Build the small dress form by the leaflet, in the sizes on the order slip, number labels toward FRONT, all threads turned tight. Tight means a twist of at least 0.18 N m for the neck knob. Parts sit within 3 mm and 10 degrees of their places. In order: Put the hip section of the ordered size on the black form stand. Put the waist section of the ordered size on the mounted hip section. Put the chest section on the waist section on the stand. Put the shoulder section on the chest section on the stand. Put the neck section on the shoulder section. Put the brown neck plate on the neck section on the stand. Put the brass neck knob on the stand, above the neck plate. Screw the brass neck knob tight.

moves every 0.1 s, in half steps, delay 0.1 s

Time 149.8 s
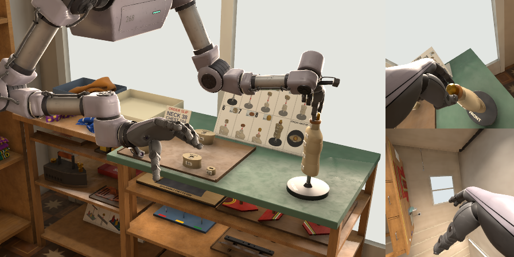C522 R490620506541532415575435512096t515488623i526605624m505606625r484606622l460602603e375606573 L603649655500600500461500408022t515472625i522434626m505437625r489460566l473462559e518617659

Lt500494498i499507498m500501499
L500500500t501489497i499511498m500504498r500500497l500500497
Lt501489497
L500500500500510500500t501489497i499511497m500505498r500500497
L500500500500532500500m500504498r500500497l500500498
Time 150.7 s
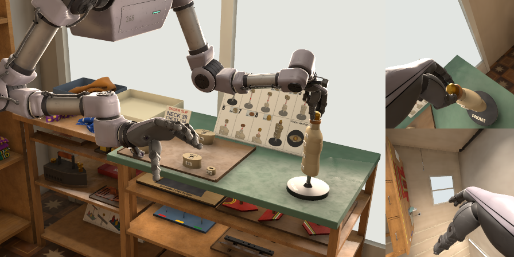C522 R490620506541532415575435512096t515488623i526605624m505606625r484606622l460602603e375606573 L604649656500600501428500431019t514471624i522435626m505439624r489460560l473462555e511619668

L499500498498620501500t502485496i499512497m500505498l500499498
L499500498498620501500t502484495i499513496r500499498l500499498
L499500498497622500500m500506498r500499498l500499498
L497500500496618501500
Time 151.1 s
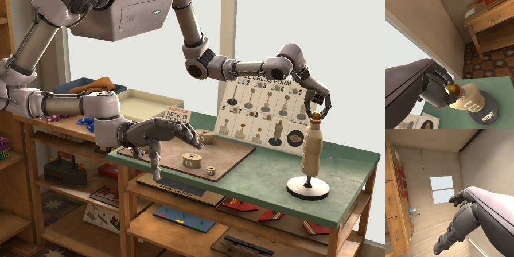C522 R490620506542532415575435512096t515488623i526605624m505606625r484606622l460602603e375606573 L604649656500600502400500508018t514470624i522434626m505438625r488459558l473461553e508614695

L497500500497618503500r500499499l500499499
L497502500498614501500
L497502500498614501500
L497500500498616504500
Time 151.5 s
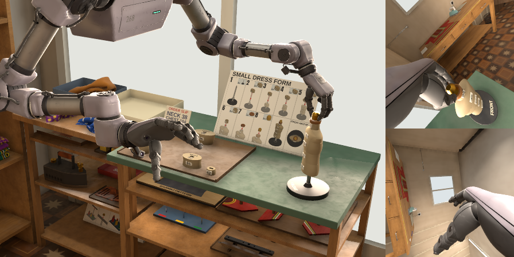C522 R490620506542532415575435512096t515488623i526605624m505606625r484606622l460602603e375606573 L604649656501600501439500579018t513470624i522435626m505438625r488458556l472460551e518598713

L497500500498618504500t505485495r500499500
L496500501500620503500
L494500500500612503500
L494500500501590502500
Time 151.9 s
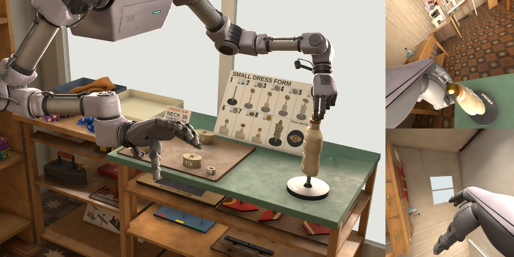C522 R490620506541532415575435512096t515488623i526605624m505606625r484606622l460602603e375606573 L604649656501600499517500598018t514470624i522435626m505438625r488457556l472460551e534597700

L496500501501562502500
L494500502503530503500
hold
L495500504
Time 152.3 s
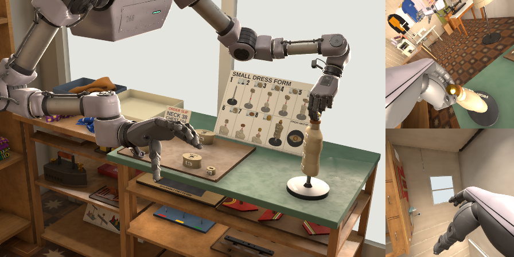C522 R490620506541532415575435512096t515488623i526605624m505606625r484606622l460602603e375606573 L604649655500600498560501580018t515472624i522436626m505440624r488457556l472460551e543597685

hold
Lt502489497i499506498m500502499
Lt500498500i500501500m500501500
Lt500501500i500499500m500499500
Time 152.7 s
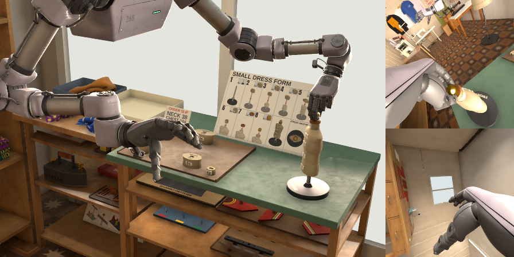C522 R490620506541532415575435512096t515488623i526605624m505606625r484606622l460602603e375606573 L604649655500600499561501579019t514472624i522436625m505440624r488457556l472460551e543597685

hold
Lt501500500i500499500m500499500
Lt501500500i500498500m500499500
Lt501503500i500496500m500496500
Lt501504500i501495500m500492500r500502504l500501503
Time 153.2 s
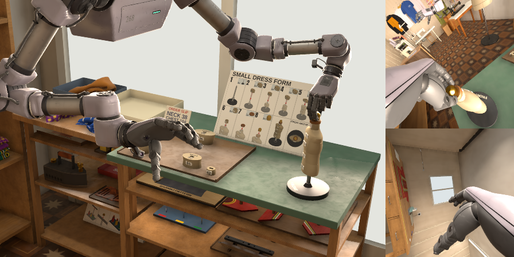C522 R490620506541532415575435512096t515488623i526605624m505606625r484606622l460602603e375606573 L604649655499600499561501580024t514475624i522435626m505437625r488457556l472460551e543597685

Lm500491500r500503506l501502505
Lt500501500m500494500r500503507l501502506
L500500500500492500500t500499500m500499500r500501506l500501505
L501500502500470500500r500500504
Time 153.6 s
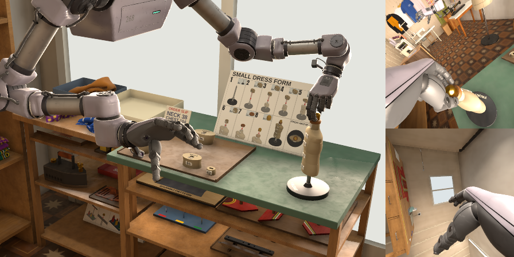C522 R490620506541532415575435512096t515488623i526605624m505606625r484606622l460602603e375606573 L604649656499600500560501580034t515478624i523430626m505428625r489460561l473462556e543597685

L500500503502442499500l500500502
L500502503502410499500r500500501
L498502501499390498500r500500501
L497500500497382500500
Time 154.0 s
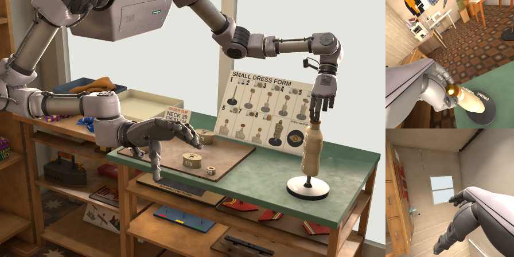C522 R490620506541532415575435512096t515488623i526605624m505606625r484606622l460602603e375606573 L604649656500600501526499596032t515477624i523430626m505429625r489460565l473462559e536597697

L497498497497382500500
L497498497497382497500
L497500497497386497500
L497500497497382497500
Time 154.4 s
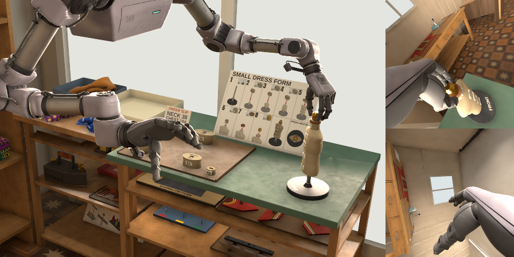C522 R490620506541532415575435512096t515488623i526605624m505606625r484606622l460602603e375606573 L604649656499600501447499585032t515477624i523430626m505430625r489460566l473462559e520597713

L502498496500382497500
L500498497500378497500
L500498497500378497500
L499500498502378499500
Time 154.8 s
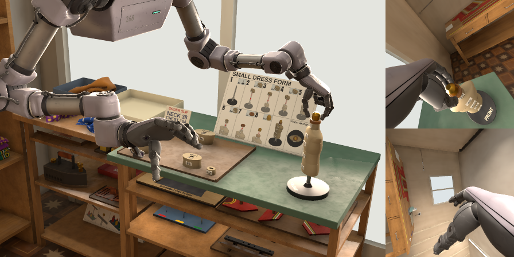C522 R490620506541532415575435512096t515488623i526605624m505606625r484606622l460602603e375606573 L603649656500600499402500518032t515477624i523429626m505430625r489460566l473462559e508611700

L500500497503378500500
L500500497503378500500
L500498497503386500500
L500498497503408500500
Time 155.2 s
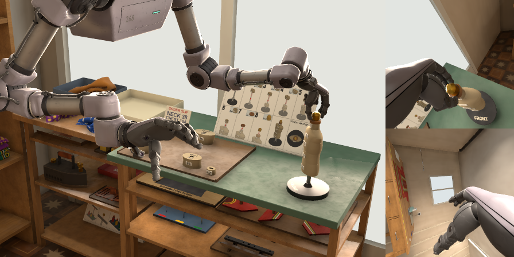C522 R490620506541532415575435512096t515488623i526605624m505606625r484606622l460602603e375606573 L603649656500600499422499438032t515477624i523429626m505430625r489460566l473462559e510619671

L500498497503436500500t500498500i500503500m500502500
L500500500503466500500t500494500i499506500m500505500
Lt500491500m500508500
L498500501t500495500i499506500m500504500
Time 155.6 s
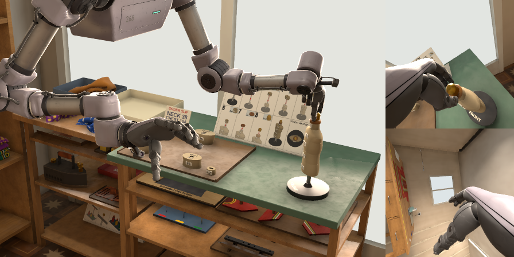C522 R490620506541532415575435512096t515488623i526605624m505606625r484606622l460602603e375606573 L603649655501600500461500408028t515475624i522432626m505431625r489460566l473462559e518617659

Lt500501500i500502499m500505500
Lt501497499i500504499m500501500
Lt501486496i499509497m500505498r500500498l500500499
Lt502475492i499513496m500509496r500500497l500500497
L500500500500506500500t503472489i499516495m500511495
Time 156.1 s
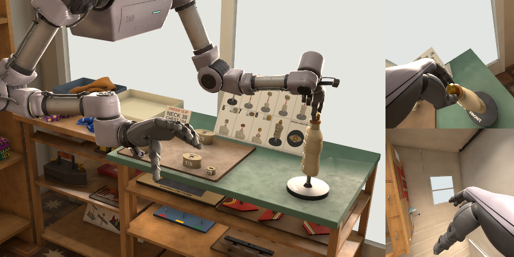C522 R490620506541532415575435512096t515488623i526605624m505606625r484606622l460602603e375606573 L603649656500600501461501408020t515471624i522435626m505437625r489460566l473462559e518617659

L500500500500524500500r500500497
L500500500500548500500t503478492i499514495m500509496r500500497l500500498
L501500502498576501500t503482494i499513496m500507497l500500498
L501500502498596501500r500500497l500500498
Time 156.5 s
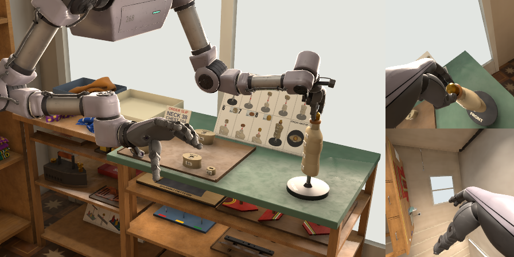C522 R490620506541532415575435512096t515488623i526605624m505606625r484606622l460602603e375606573 L603649655500600501446501416017t514469624i522435626m505438624r489460562l473462556e515618662

L500500500500604500500l500499498
L500500500499606498500t503479493i499514496m500508497r500499497l500499498
L500500500497604500500t503476491i499516495m500509496l500499498
L499500498498606501500t503475491m500510496r500499498l500499498
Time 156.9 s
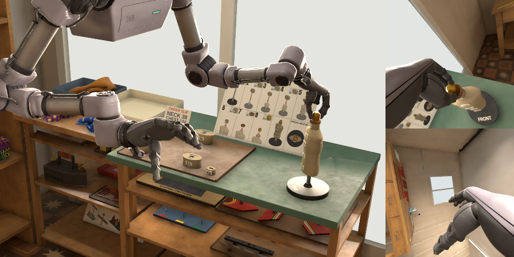C522 R490620506541532415575435512096t515488623i526605624m505606625r484606622l460602603e375606573 L604649656500600501404500472018t515469624i522435625m505438624r489460559l473462553e507618683

L499500498498604501500t503477492r500499498
L499500498498604501500t503476491i499517495l500499499
L497502497498604501500r500499499l500499499
L496502498498606501500
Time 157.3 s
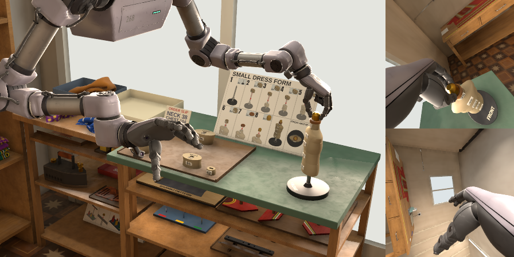C522 R490620506542532415575435512096t515488623i526605624m505606625r484606622l460602603e375606573 L604649656500600501411500545017t514469624i522435626m505438625r488458556l472461551e511606707

L497502500497606503500t504478492i499516495r500499500
L497500500498600504500
L496500498500588503500
L496500498500578503500t503479493i499515495m500509496
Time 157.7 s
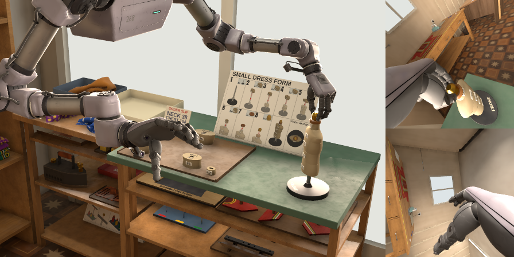C522 R490620506541532415575435512096t515488623i526605624m505606625r484606622l460602603e375606573 L604649656501600500464500593017t514469624i522435626m505438625r488457556l472460551e523596712

L494502500500574503500m500508496
L494502500500576503500t503480493
L494500500501574504500
L494500500503568503500
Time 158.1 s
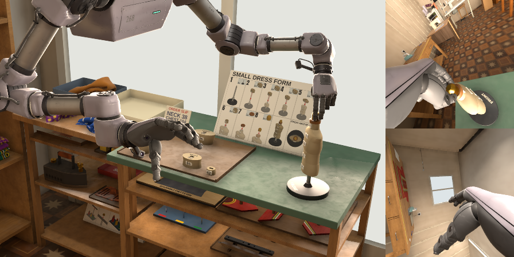C522 R490620506541532415575435512096t515488623i526605624m505606625r484606622l460602603e375606573 L604649656502600499518501598018t514470624i522435626m505439624r488457556l472460551e534597700

L494500500503560503500
L494500502503550503500t503478493
L494500502503530503500
Lt503477492m500507497
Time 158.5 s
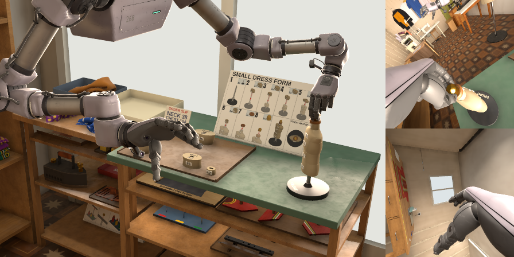C522 R490620506541532415575435512096t515488623i526605624m505606625r484606622l460602603e375606573 L604649655501600498557501582018t515470624i522435626m505439624r488457556l472460551e542597687

hold
hold
Lt501485495i499509497m500504498
L495500504503496503500t500496499i500502499m500501499
L495500504503478503500t500501500i500499500m500499500
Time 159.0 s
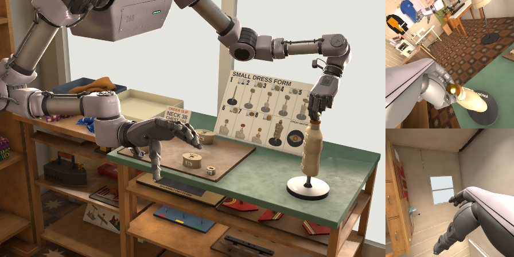C522 R490620506541532415575435512096t515488623i526605624m505606625r484606622l460602603e375606573 L604649655501600499560501580018t515471624i522435625m505439624r488457556l472460551e543597685

L497500505501454502500
L497502505501424502500t501500500i500499500m500499500
L497502505501400502500t501500500i500499500
L497502503501388502500t501503500i500496500m500498499
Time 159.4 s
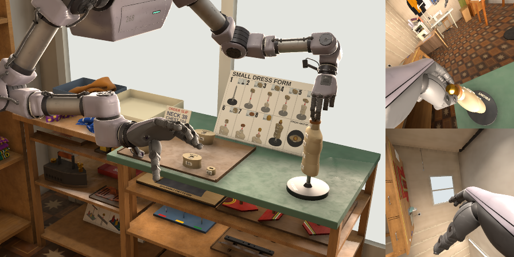C522 R490620506541532415575435512096t515488623i526605624m505606625r484606622l460602603e375606573 L604649656501600500526500597023t515473625i522433626m505435625r488457556l472460551e537597695

L498502504500386500500t500506500i501493500m500495500r500502504l500501503
L498500501497386500500m500494500r500501505l500501504
L497500500497386500500i500498500m500494501r500501505l500501505
L497500497499384498500t500501500m500498501r500501505l500501505
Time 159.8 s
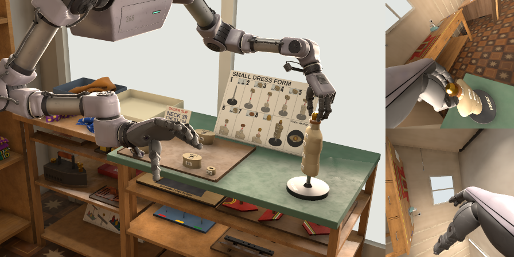C522 R490620506541532415575435512096t515488623i526605624m505606625r484606622l460602603e375606573 L604649656500600500449499586034t515478625i523427626m505430625r488458560l473461554e522596713

L499500498499390498500i500502500r500501505l500501504
L500500500499406498500r500501504l500501503
L501500502500430497500t500497500i500503500m500502500l500501502
L503500500502460499500t500494500i499506500m500505500
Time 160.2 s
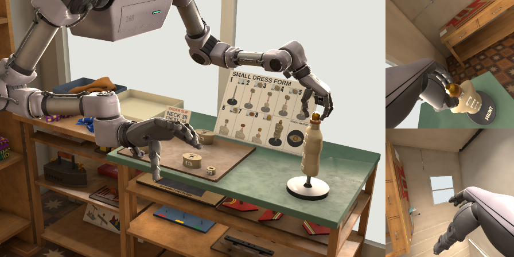C522 R490620506541532415575435512096t515488623i526605624m505606625r484606622l460602603e375606573 L603649656500600499406500533034t515478625i523429626m505429626r489460565l473462558e510607706

L500500500t500491500m500506500
Lt500495500i499506500m500506500
Lt500495500i500502500m500506500
L498502501500498500500t500499499i500503499m500502499
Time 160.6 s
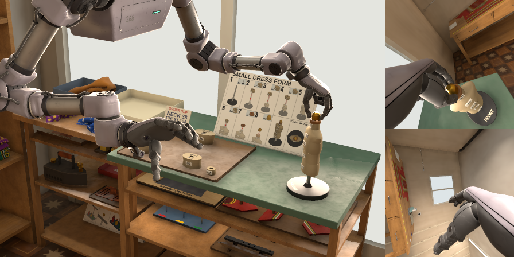C522 R490620506541532415575435512096t515488623i526605624m505606625r484606622l460602603e375606573 L603649656501600500403501523023t515471625i522433626m505434626r489460566l473463559e508610701

L498502501t501489497i499508498m500506497r500500499l500500499
Lt502479493i499513496m500510495r500500497l500500497
L500500503501502502500t503473490i499516495m500514494
L500500503501514502500r500500497
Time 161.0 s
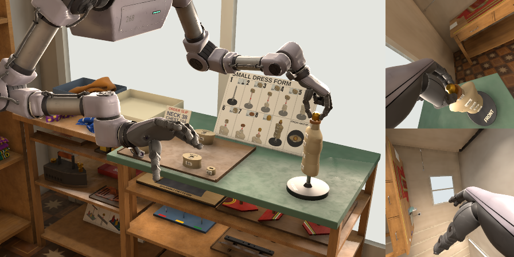C522 R490620506541532415575435512096t515488623i526605624m505606625r484606622l460602603e375606573 L603649656501600500402501522020t515469624i522434626m505435625r489460564l473463557e508611701

L501500502500528500500i499516495m500514494r500500497l500500498
L500500503500548500500t502474490l500500498
L500500503500560500500r500500497l500500498
L501500502500556500500i499516495r500499497l500499498
